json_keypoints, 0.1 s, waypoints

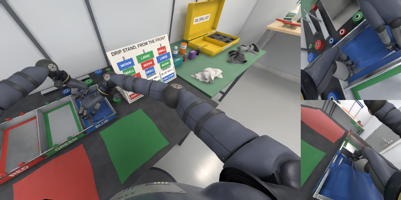R 456 247 32, -15 26 -95, -49 82 30, 0, tips 16 62 118, 21 73 125, 4 79 125, -13 73 122, -27 75 109. L 592 339 32, -16 26 -95, -48 82 31, 0, tips 15 -30 123, 20 -43 123, 4 -42 123, -12 -46 122, -28 -88 110. Base. Head -8 50. Camera 127 -10 508, 64 -9 -77, -14 -99 0
{"right": {"points": [474.6, 216.4, 146.0, 461.2, 239.3, 28.6, 451.5, 255.7, 34.6], "thumb": [16.3, 62.3, 118.4], "index": [21.2, 73.2, 125.3], "middle": [4.2, 78.8, 124.6], "ring": [-12.8, 73.2, 121.5], "little": [-27.2, 75.1, 109.2]}, "left": {"points": [611.0, 307.5, 145.7, 587.4, 347.5, 34.6, 597.0, 331.0, 28.5], "thumb": [14.8, -29.8, 123.1], "index": [20.4, -43.2, 123.0], "middle": [4.2, -42.1, 123.3], "ring": [-12.2, -46.4, 121.7], "little": [-28.1, -88.1, 109.6]}, "base": [0.0, 0.0, 0.000], "head": [-0.138, 0.873]}

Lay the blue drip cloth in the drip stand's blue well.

{"right": {"points": [473.3, 217.9, 145.1, 460.5, 240.3, 27.5, 450.7, 256.8, 33.4], "thumb": [17.3, 68.1, 115.3], "index": [20.2, 61.3, 122.4], "middle": [4.1, 79.2, 124.2], "ring": [-12.8, 73.4, 121.5], "little": [-28.0, 75.8, 109.2]}, "left": {"points": [609.6, 308.7, 144.6, 586.5, 348.3, 33.3, 596.1, 331.8, 27.2], "thumb": [16.7, -41.6, 119.3], "index": [19.4, -35.2, 119.0], "middle": [4.5, -40.7, 122.5], "ring": [-12.3, -47.3, 121.8], "little": [-28.0, -89.0, 109.6]}, "base": [-0.1, 0.0, 0.001], "head": [-0.129, 0.872]}
